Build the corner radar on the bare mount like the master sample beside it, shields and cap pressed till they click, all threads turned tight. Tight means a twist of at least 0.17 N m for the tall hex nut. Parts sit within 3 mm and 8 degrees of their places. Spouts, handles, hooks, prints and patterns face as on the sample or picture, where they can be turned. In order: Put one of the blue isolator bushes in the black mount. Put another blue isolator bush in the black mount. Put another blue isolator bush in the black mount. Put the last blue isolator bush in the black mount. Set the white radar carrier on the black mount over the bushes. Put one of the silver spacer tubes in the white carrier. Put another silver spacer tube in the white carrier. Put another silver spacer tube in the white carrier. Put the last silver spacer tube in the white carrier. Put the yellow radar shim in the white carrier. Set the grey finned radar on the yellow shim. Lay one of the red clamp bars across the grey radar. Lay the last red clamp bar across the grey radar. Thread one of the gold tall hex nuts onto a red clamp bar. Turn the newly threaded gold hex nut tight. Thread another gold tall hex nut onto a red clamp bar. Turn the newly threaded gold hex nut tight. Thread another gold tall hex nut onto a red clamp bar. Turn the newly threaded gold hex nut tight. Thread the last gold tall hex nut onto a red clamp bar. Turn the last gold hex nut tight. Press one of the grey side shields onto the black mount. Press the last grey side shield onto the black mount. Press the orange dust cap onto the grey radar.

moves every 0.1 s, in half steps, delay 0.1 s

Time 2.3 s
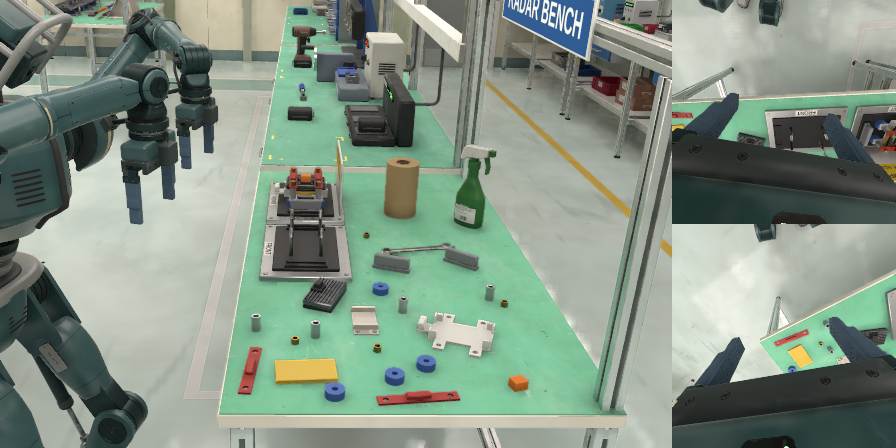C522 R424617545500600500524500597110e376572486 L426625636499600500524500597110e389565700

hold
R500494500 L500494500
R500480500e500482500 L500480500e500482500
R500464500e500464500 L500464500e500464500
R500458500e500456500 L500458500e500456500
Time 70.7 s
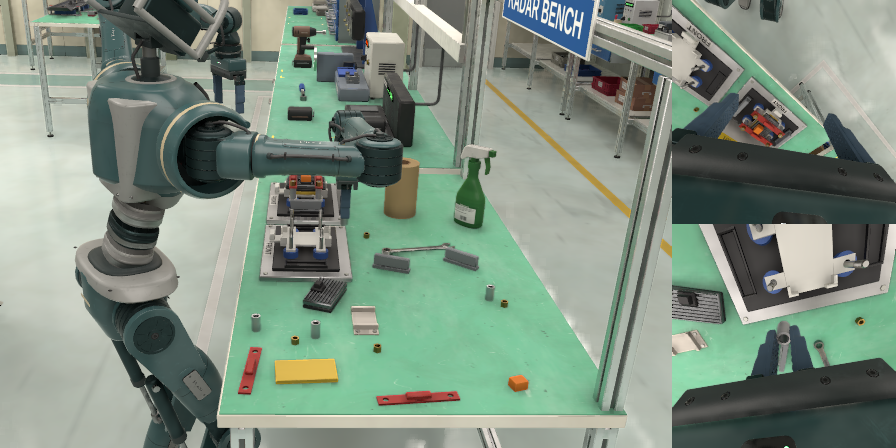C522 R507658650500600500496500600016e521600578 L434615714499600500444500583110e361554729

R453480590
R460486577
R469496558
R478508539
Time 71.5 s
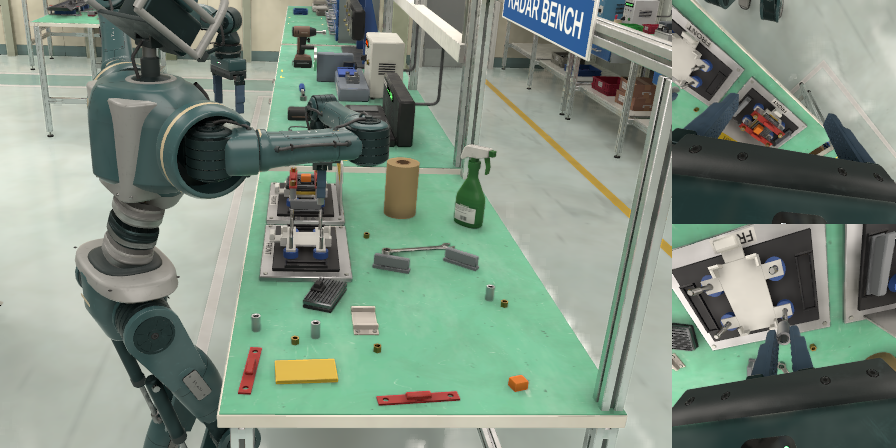C522 R495657671500600500496500600016e518600598 L434615714499600500444500583110e361554729

R500500500
hold
R501504502
R501510502
R503514501
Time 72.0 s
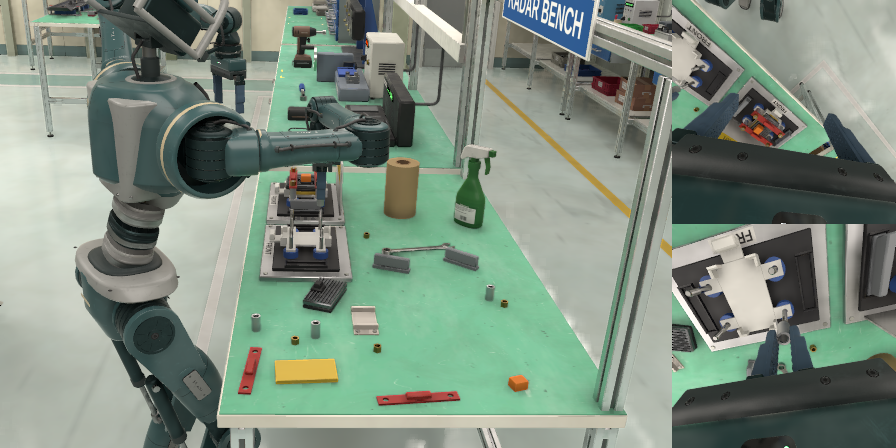C522 R495658671500600500496500600016e518601599 L434615714499600499444500583110e360554729

R503516501
R503516501
R500516500
R500510500
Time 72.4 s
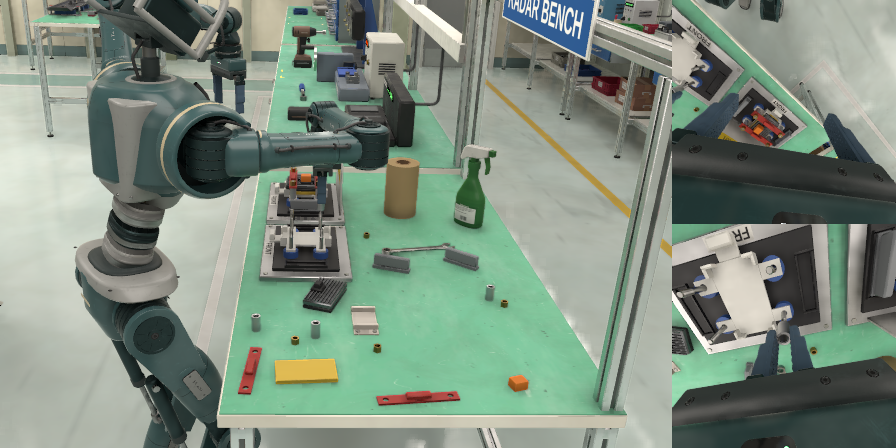C522 R495661671500600500496500600016e517603599 L434615714499600499444500583110e360554729

hold
hold
hold
R498512501
R497528499
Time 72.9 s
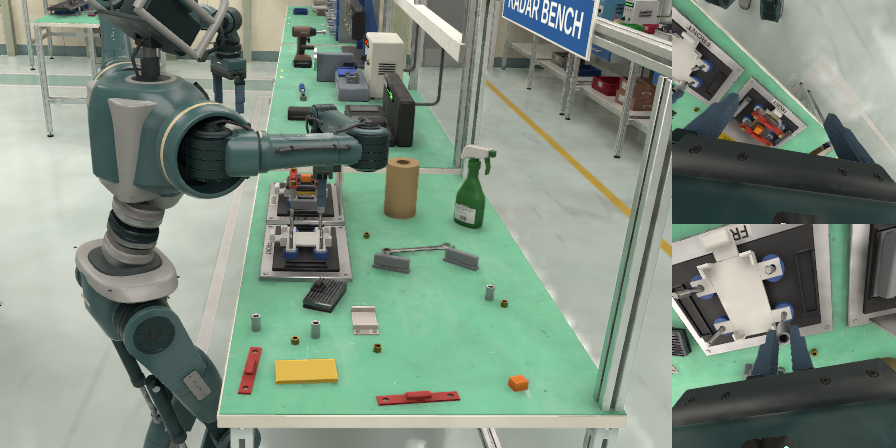C522 R495662671500600500496500600016e517603599 L434615714500600499444500583110e360554729

R499544498
R502552499
R500542500
R500526500e499504503
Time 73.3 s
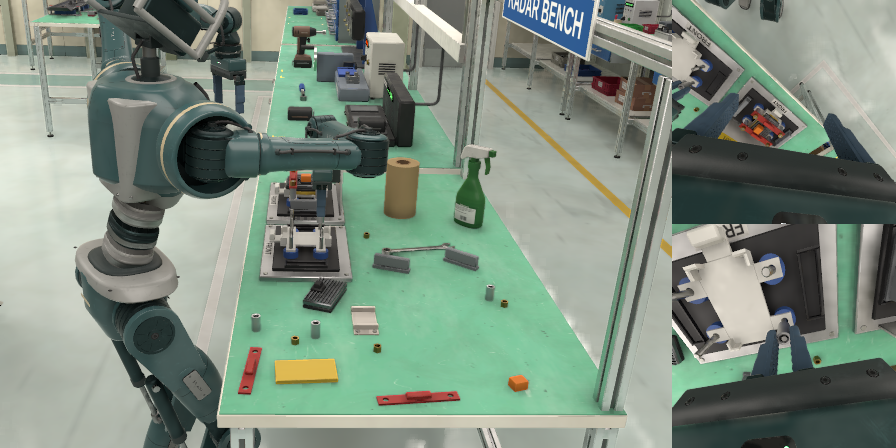C522 R495672671500600500496500600016e517608599 L434615714499600499444500583110e360554729

R500512500
hold
hold
hold
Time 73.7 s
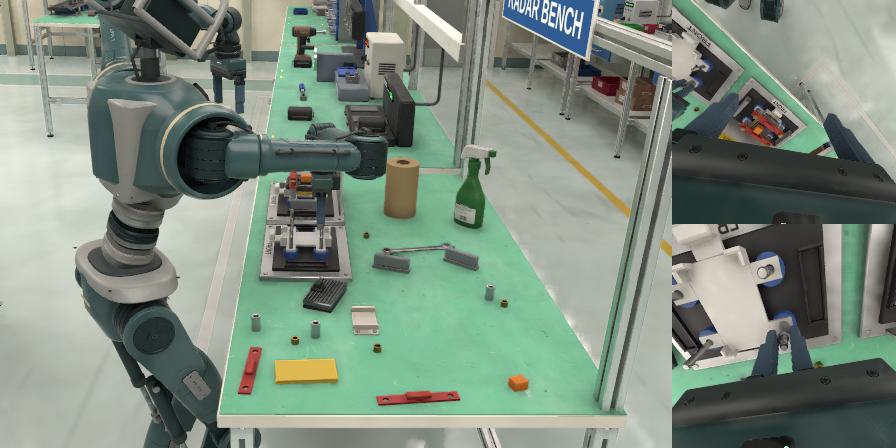C522 R495674671500600500496500600016e517608599 L434615714500600499444500583110e360555729

R500502500500500500515
hold
hold
hold
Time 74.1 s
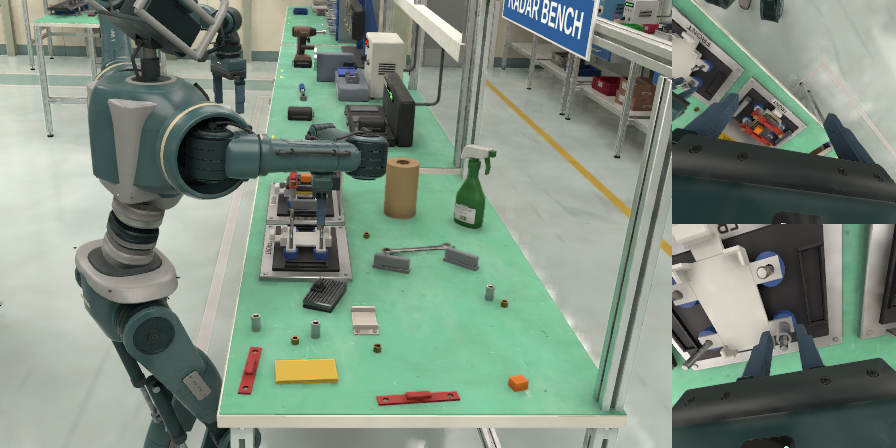C522 R495674671500600500496500600031e517608599 L434615714499600499444500583110e360555729

R500492500
R500480500
R502460499
R503442497
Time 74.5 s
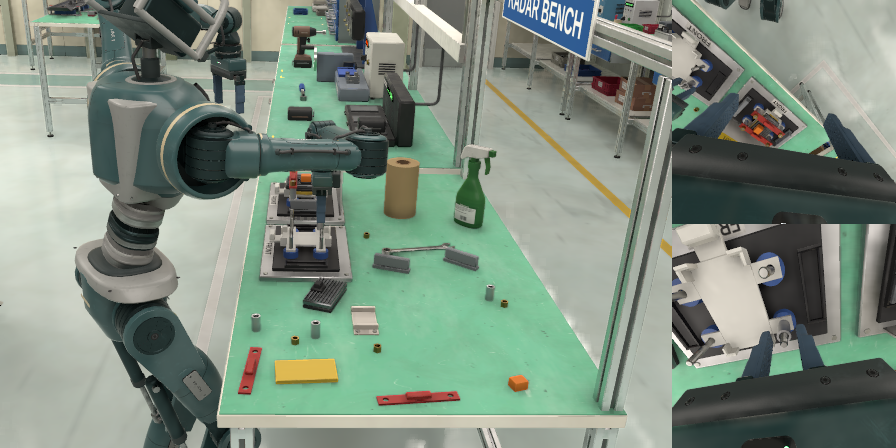C522 R495670671500600500496500600031e517606599 L434615714499600499444500583110e360555729

R514440487
R533452472
R551476457
R564498447
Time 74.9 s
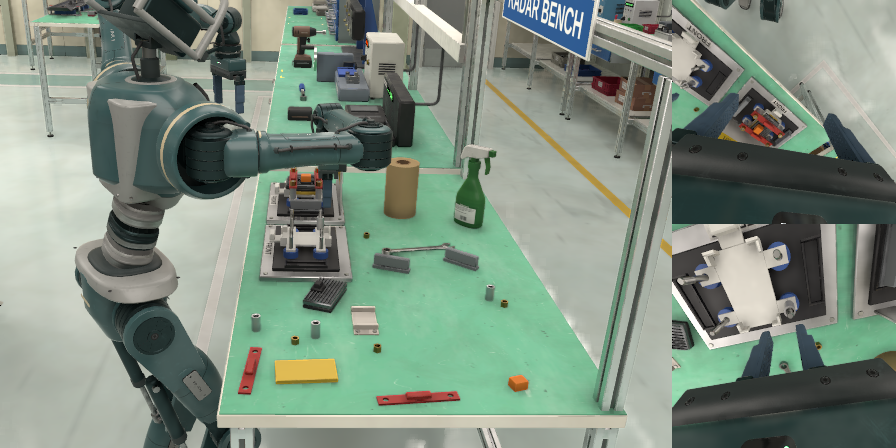C522 R501660666500600500496500600031e519601592 L434615714500600499444500583110e360555729

R573510438
R578514434
R580514431
R582514430
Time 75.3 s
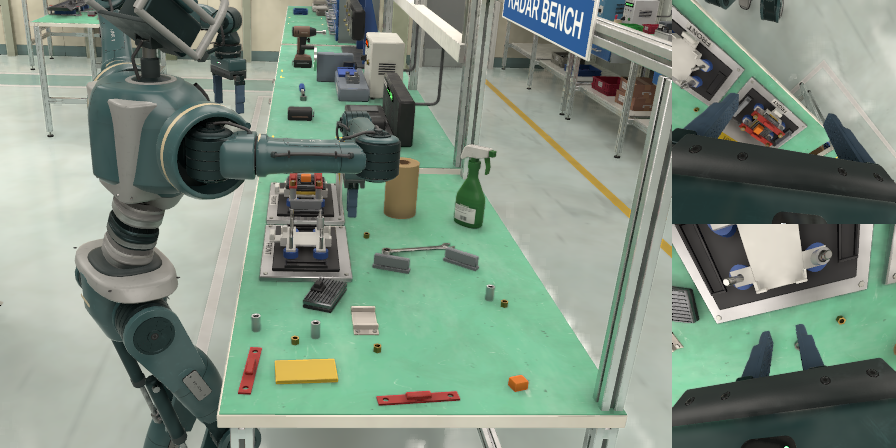C522 R518662652500600501496499600031e521602576 L434615714500600499444500583110e360555729

R584514429
R583514432
R583516432
R581514432
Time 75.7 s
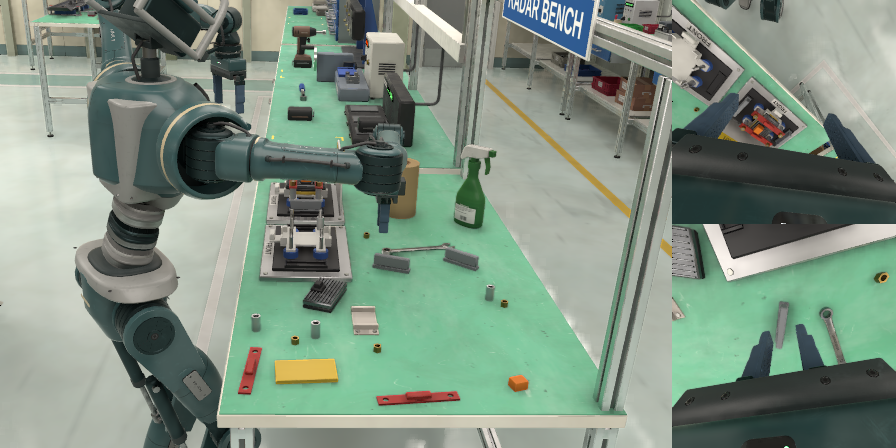C522 R536666637500600500496500600031e521603563 L434615714500600499444500583110e360555729

R583514432e493496459
R583514432
R585514431
R584514429
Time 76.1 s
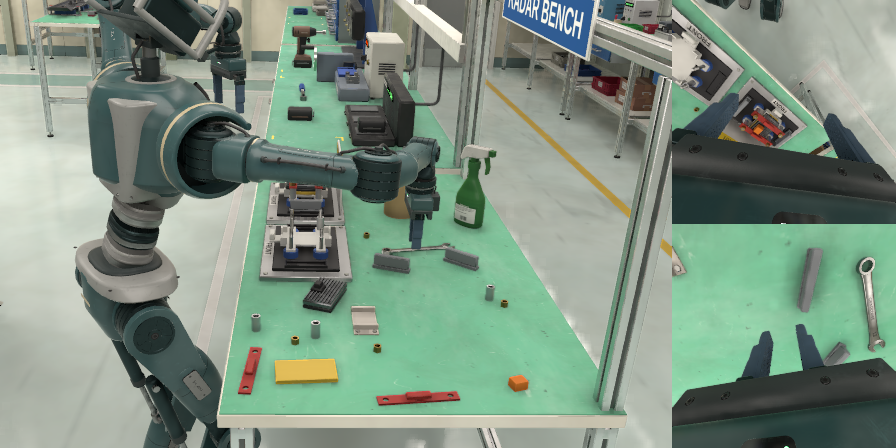C522 R554669623500600500496500600031e519604555 L434615714500600499444500583110e360555729

R584514429
R584514429
R583514432
R585514431
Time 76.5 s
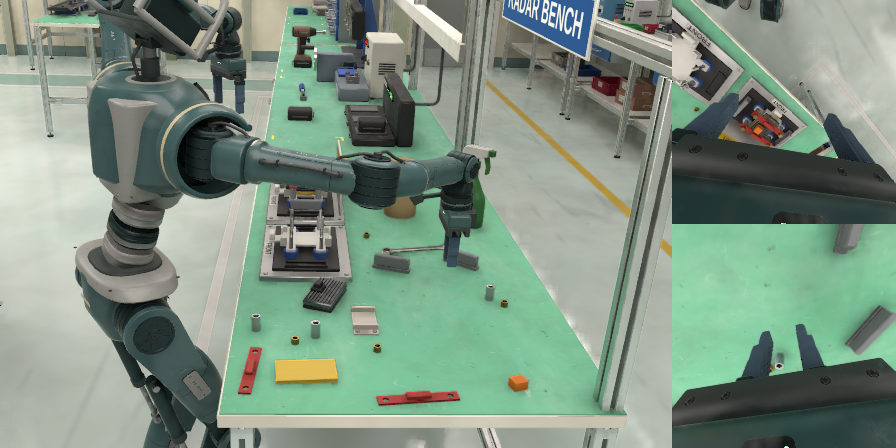C522 R572672607500600500496500600031e519605554 L434615714500600499444500583110e360555729

R578514436
R576512439
R560510453
R541506468
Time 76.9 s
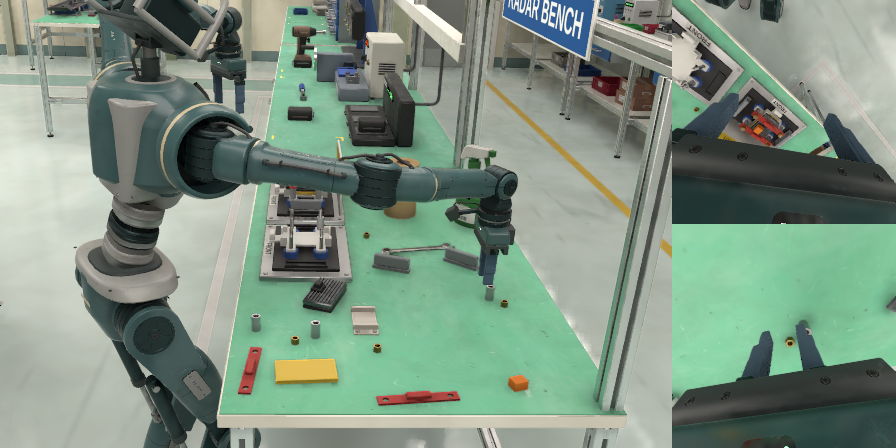C522 R587674595500600500496499600031e520608561 L434615714500600500444500583110e360555729

R523504483
hold
hold
hold
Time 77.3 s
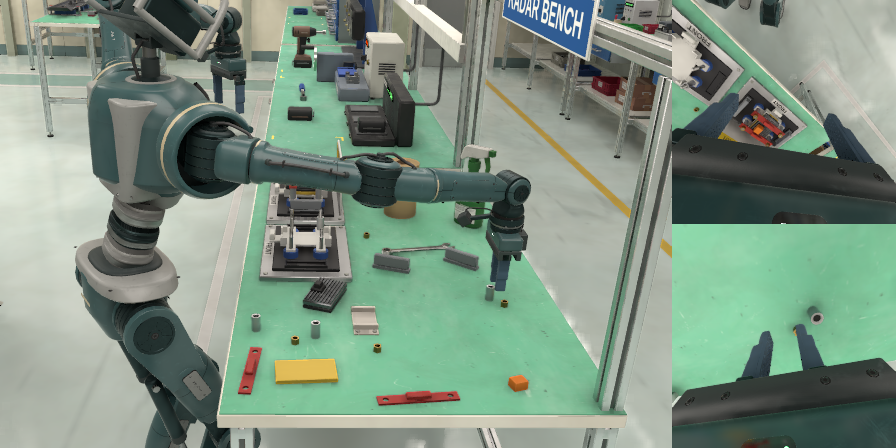C522 R590675592500600500496500600031e520608564 L434615714500600499444500583110e360555729

hold
B501502499
B506508498
R500500500 B512517496
B517524494
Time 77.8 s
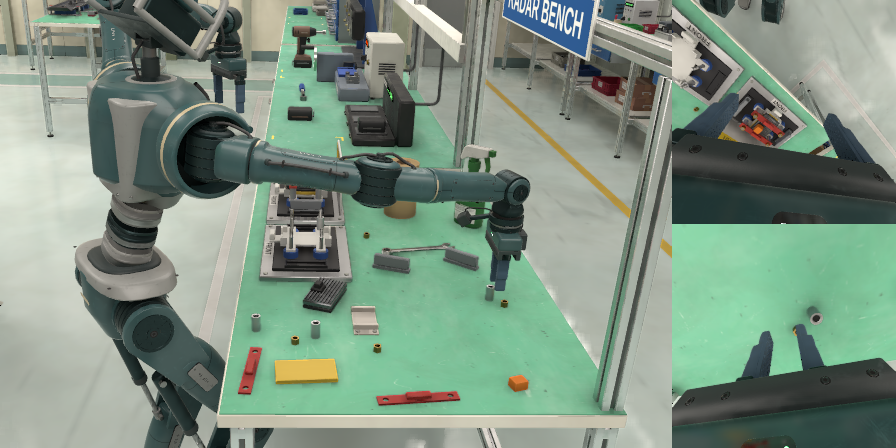C522 R590675594500600500496500600031e520608567 L434614716500600500444500583110e361554733

B519528493
B520529493
B517526494
B513518496
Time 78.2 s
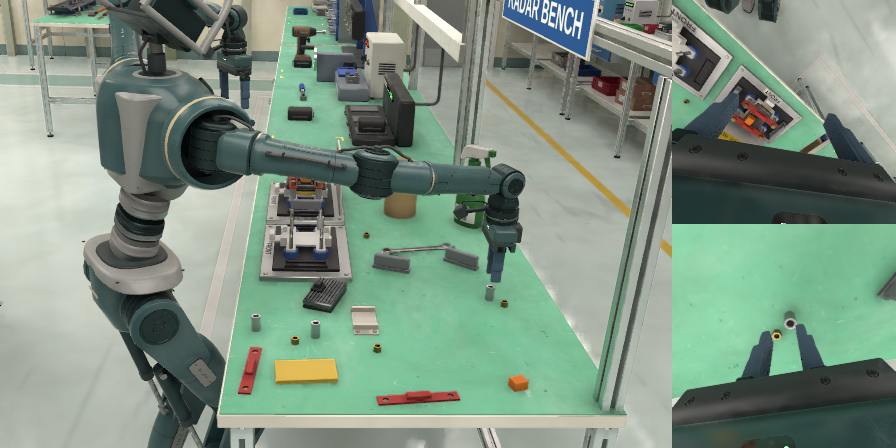C522 R590675605500600500498500600031e519608579 L436615730499600499446500584110e364554748

B507510498
hold
R501500497
hold
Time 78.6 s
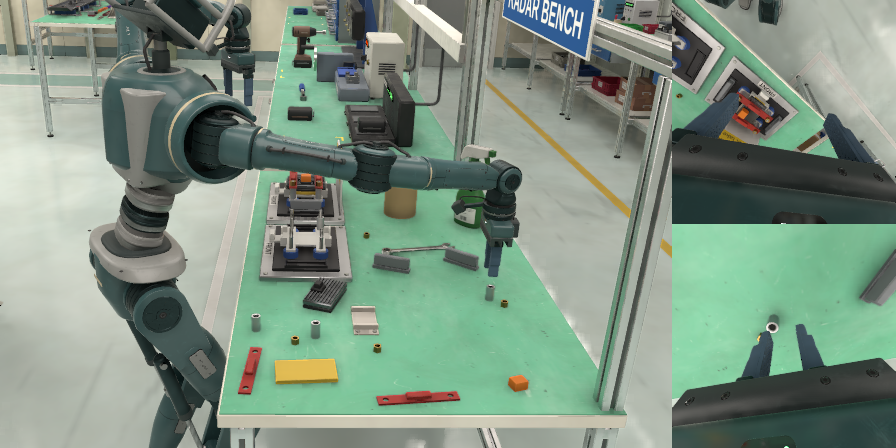C522 R590675608500600500499500600031e519608582 L437615734499600499447500585110e364555751

hold
hold
hold
R499502498
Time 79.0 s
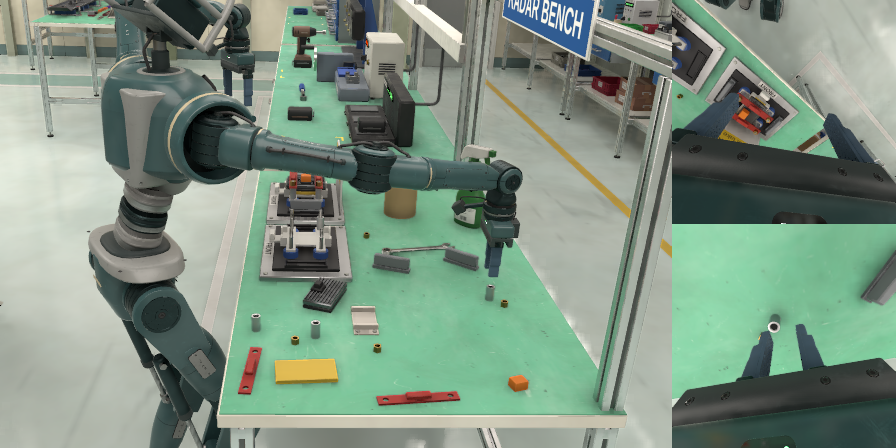C522 R590675608500600500499500600031e519608582 L437615734499600499447500584110e364555751

R501510493
R500520485
R499532483
R501538482
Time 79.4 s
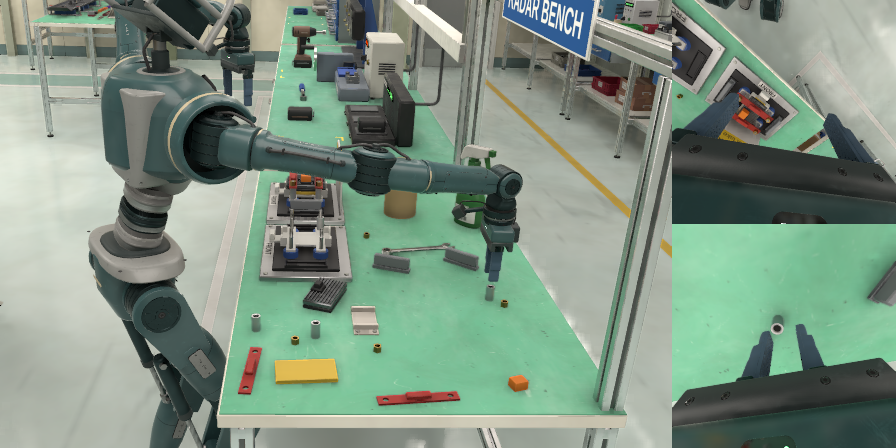C522 R590679606500600500499500600031e519610581 L437615734499600500447500584110e364555751

R500536491
R501528497
R500516500
hold
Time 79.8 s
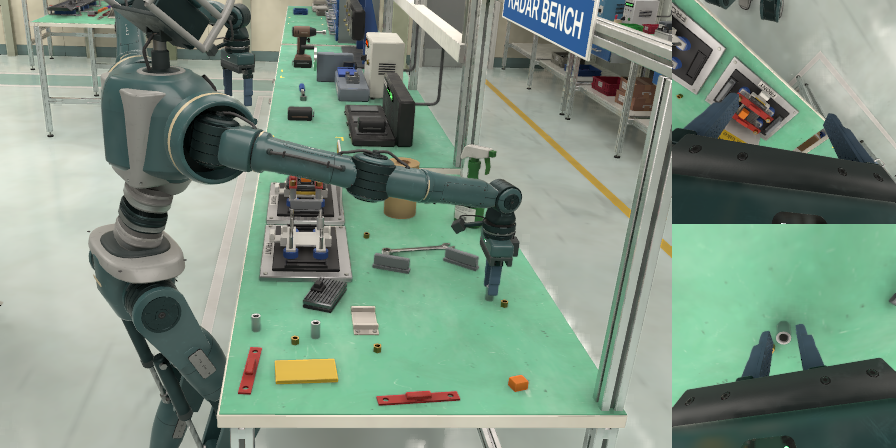C522 R590685604500600500499500600031e519613583 L437615734499600500447500584110e364555751

hold
hold
R500500500500500500469
hold
hold
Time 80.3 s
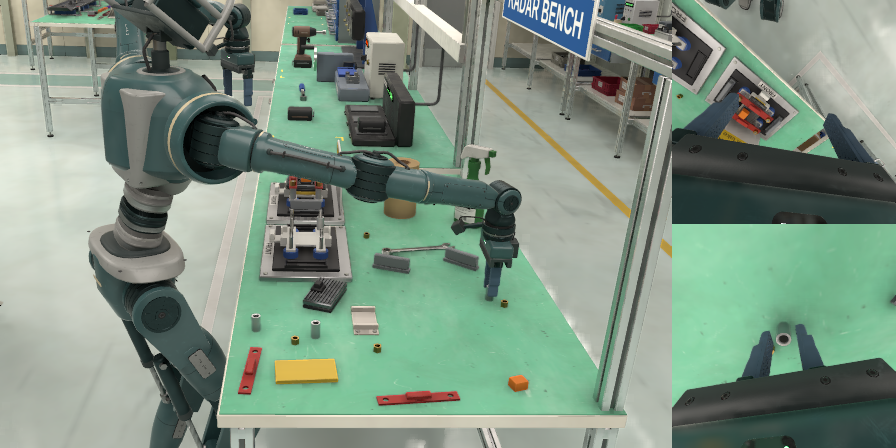C522 R590685604500600500499500600022e519613583 L437615734499600500447500584110e364555751

hold
hold
hold
R500494500
R500482500
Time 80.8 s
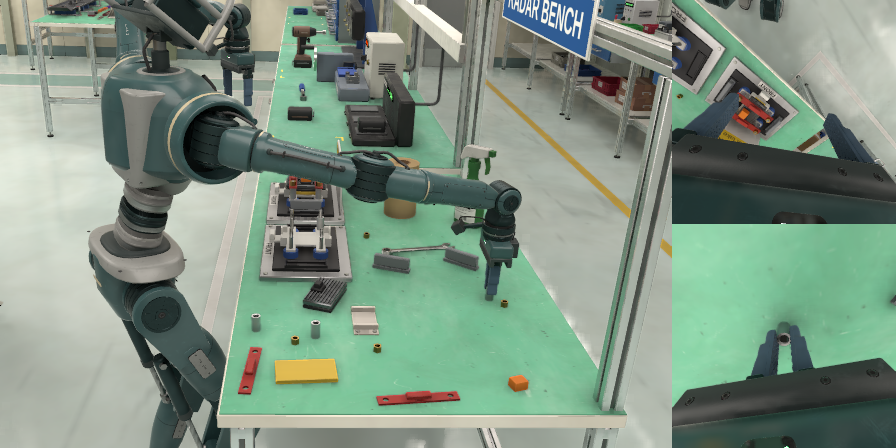C522 R590685604500600500499500600016e519613583 L437615734499600499447500584110e364555751

R496462502
R487442506
R472440515
R453454528
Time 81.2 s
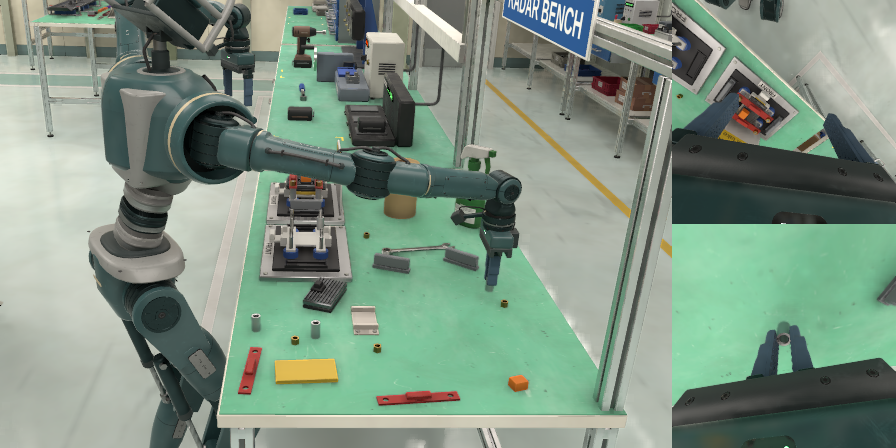C522 R588675605501600500499500600016e518608575 L437615734499600499447500584110e364554751

R432470540
R416480547
R409484552
R405484556
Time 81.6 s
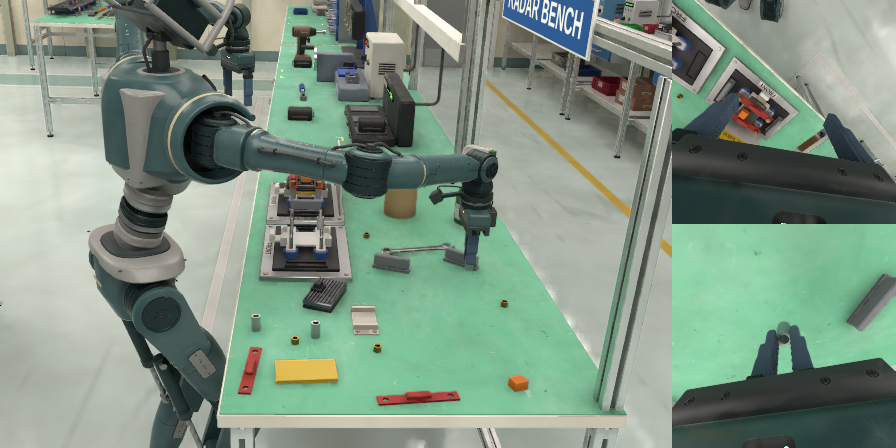C522 R573669614501600500499500600016e515605564 L437615734499600499447500584110e364555751

R405484556
R405486556
R405484556
R405484556e501492502
